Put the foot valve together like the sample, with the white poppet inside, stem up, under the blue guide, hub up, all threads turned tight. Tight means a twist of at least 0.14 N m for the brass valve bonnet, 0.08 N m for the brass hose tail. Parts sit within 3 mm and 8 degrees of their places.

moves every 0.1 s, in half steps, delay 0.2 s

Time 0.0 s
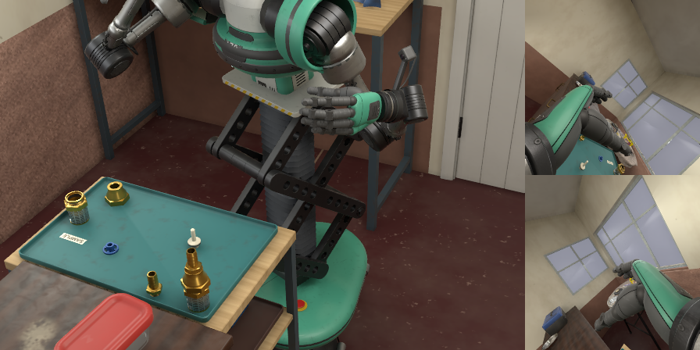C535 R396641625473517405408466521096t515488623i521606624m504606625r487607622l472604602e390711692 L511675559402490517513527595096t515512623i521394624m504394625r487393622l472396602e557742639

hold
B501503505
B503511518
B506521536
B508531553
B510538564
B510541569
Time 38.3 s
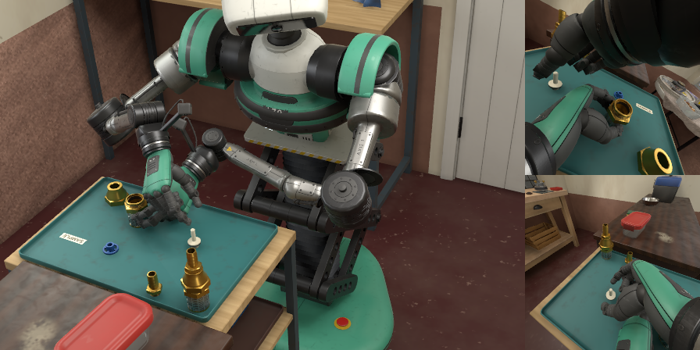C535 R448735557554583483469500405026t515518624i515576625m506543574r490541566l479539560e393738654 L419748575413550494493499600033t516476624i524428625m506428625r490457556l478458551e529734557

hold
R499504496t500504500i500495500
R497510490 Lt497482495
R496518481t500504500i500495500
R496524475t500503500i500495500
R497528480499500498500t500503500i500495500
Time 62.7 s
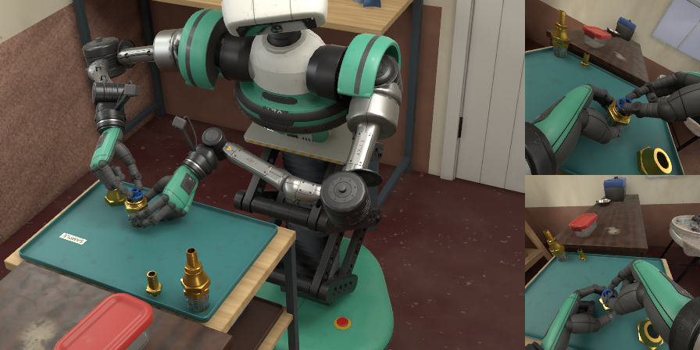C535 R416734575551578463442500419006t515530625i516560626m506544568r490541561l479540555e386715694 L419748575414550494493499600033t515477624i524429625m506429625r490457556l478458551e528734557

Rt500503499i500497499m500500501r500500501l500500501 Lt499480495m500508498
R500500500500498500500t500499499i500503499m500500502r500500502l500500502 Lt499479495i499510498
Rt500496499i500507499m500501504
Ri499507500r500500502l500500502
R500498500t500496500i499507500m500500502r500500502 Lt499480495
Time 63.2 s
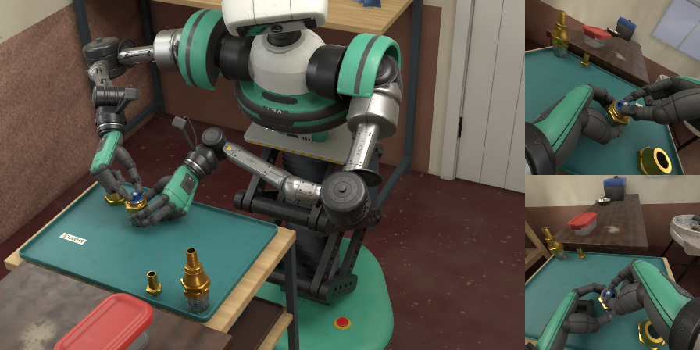C535 R416735575551578464442500418008t515530624i516562625m506544571r490541563l478540557e386715695 L419748575414550494493499600033t515477624i524429625m506429625r490457556l478458551e528734557

Rt500496501i499507501m500500502l500500502 Lt499481495i499509498
Ri499506501m500499501r500500502 Lt499482496
Rt500500501i500501500m500499501 Lt499483496m500507498
R500496500t499500500l501499501 Li499508498
R500484500i500499500
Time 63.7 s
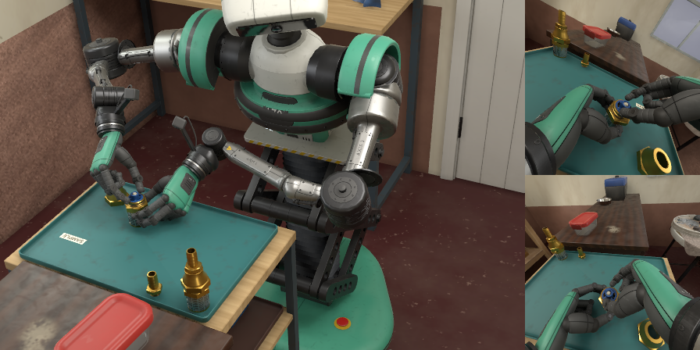C535 R416735575551578464442500418016t515525625i515569625m507544574r490541566l478540559e386715695 L419748575414550494493499600033t515477624i524429625m506429625r490457556l478458551e528734557

R498470504t500498500i500502500
R489456516t501492500i500507500e501472514
R480452527t501489500i500510500e507494522
R477460530e512524516
R481478524t500496500
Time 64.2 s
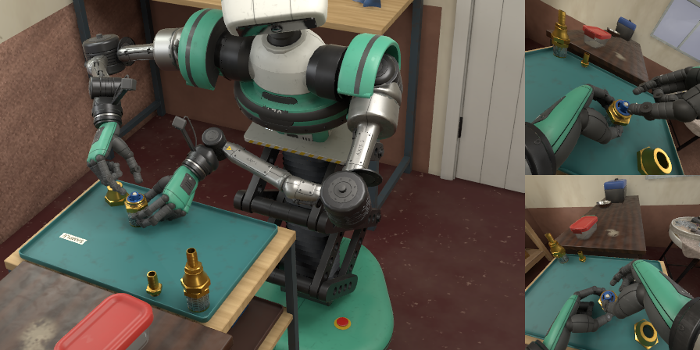C535 R413726579551578464442500418028t515517625i515577626m507543574r490541566l479539560e387712697 L419748575414550494493499600033t515477624i524429625m506429625r490457556l478458551e529734557

R490486513
hold
hold
R500500500
hold
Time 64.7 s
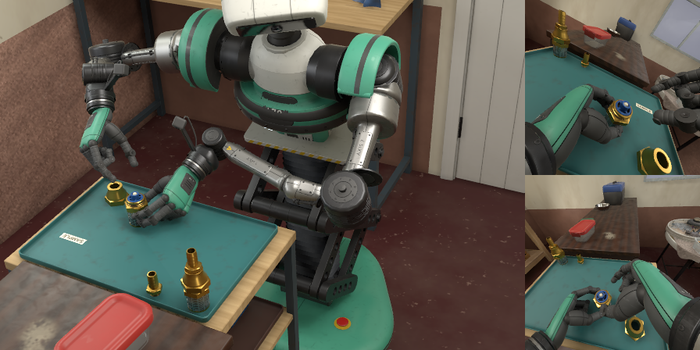C535 R412724581551578464442500418032t515514625i515579625m507543574r490541566l479539560e388718698 L419748575414550494493499600033t515477624i524429625m506429625r490457556l478458551e528734557

Rt500497500i501504500m499500504
Rt499489501i503513501m499501520
Rt500480500i505518501m499522542
Rt500478498i506521498m500555544
Ri506513498m501553527
Rt500493498m501538507
